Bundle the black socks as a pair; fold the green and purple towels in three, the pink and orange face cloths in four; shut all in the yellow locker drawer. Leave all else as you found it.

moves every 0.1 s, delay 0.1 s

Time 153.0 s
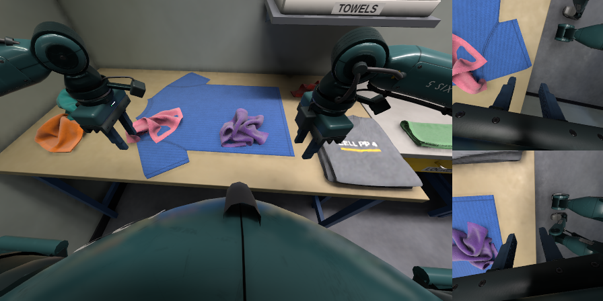C552 R548582315500600499511499401040e617536285 L436582323500600500493500400041e376538279 E504552

R477514518500505500494
R472518522500506500500
R474518523500506500497
R476517524501506501500
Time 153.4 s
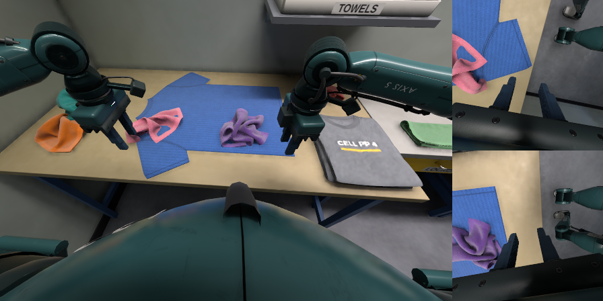C553 R540588322501600499505499400031e610538292 L436582323500600500493500400041e376538279 E504552

R478518525501506501500
R480518526501505500500
R481518526500504500500
R482518528
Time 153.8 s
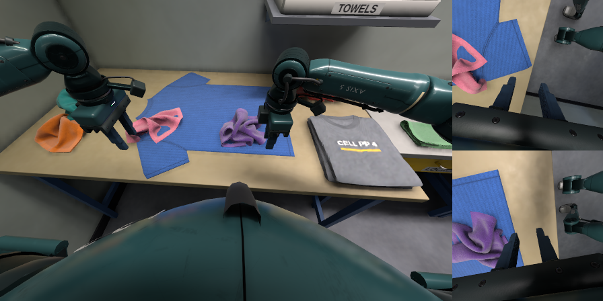C552 R531595332501600500497500400031e600542299 L436582323500600500493500400041e376538279 E504552

R484518529500502501500
R485518529
R486518530501501500500
R487518532501501500500
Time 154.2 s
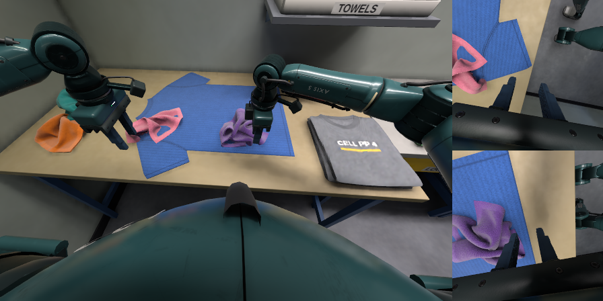C552 R524603344500600499494499400031e590546304 L436582323500600500493500400041e376538279 E504552

R489517530500502500500
R494511519
hold
R500500501
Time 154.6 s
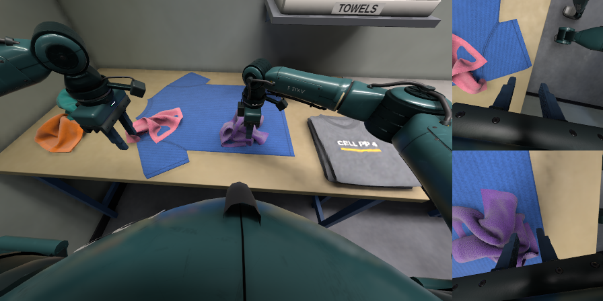C553 R520609354500600499492499400031e579548308 L436582323500600500493500400041e376538279 E504552

hold
R501500501501498500500
R506500503501492500500
R512500506500486500500
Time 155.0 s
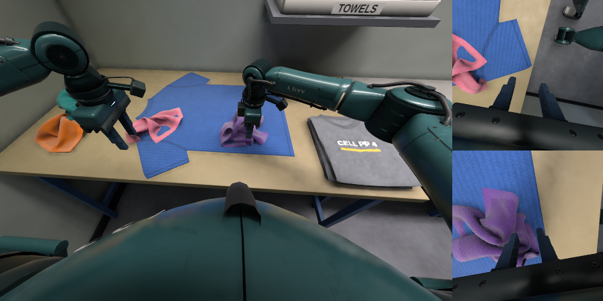C553 R521609355500600500495500400031e579548308 L436582323500600500493500400041e376538279 E504552

R514500507500482500500
R514500507500481501500
R514500507500481501500
R514500507501481500500
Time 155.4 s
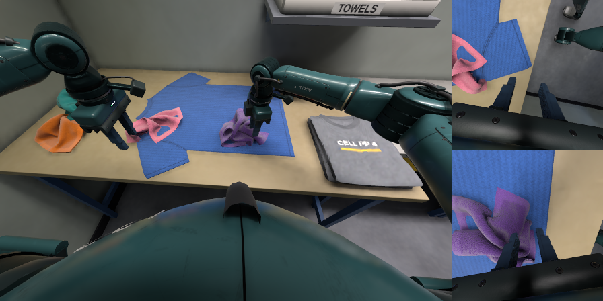C552 R526609358499600500520500402031e582548307 L436582323500600500493500400041e376538279 E504552

R513500507501481500500
R512500506500481500500
R511501506500481500500
R511501506501480500500
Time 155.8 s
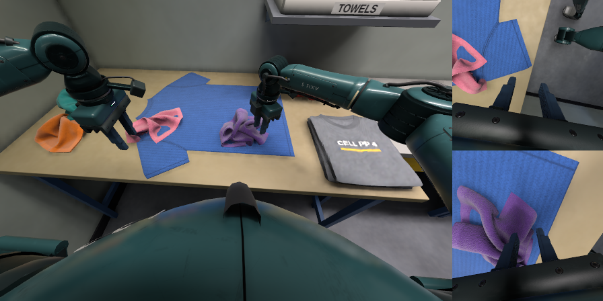C552 R531609360499600500546501411031e584548306 L436582323500600500493500400041e376538279 E504552

R511501506501481500500
R510501506500481500500
R509501506500481500500
R509501506500481501500
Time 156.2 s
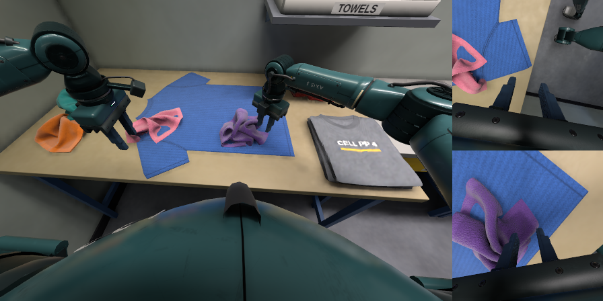C552 R536609363499600501569502427031e586547306 L436582323500600500493500400041e376538279 E504552

R508501505500481501500
R507502504500481500500
R506502504501481500500
R506502505501481500500
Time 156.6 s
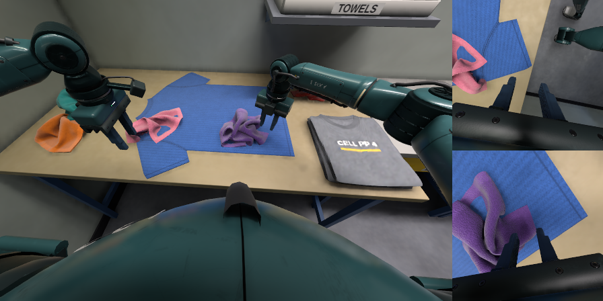C552 R539610365498600501586502449031e587547305 L436582323500600500493500400041e376538279 E504552

R506502505501481500500
R505502504500481500500
R504503504500481500500
R503503504500481500500
